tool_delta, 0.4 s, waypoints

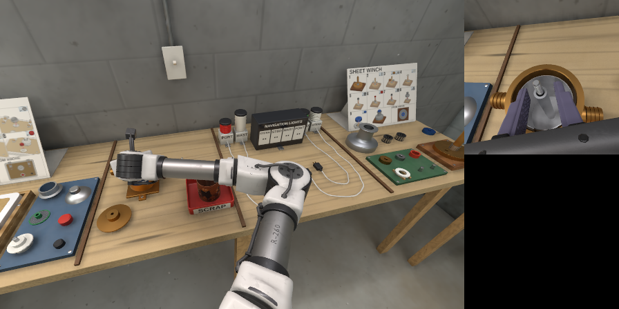R -326 459 524, -40 57 72, 87 0 49, 33. Base. Head -18 39. Camera 575, 0 63 77, 100 0 0

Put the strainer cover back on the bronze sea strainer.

R521487440507500495509 B500500500
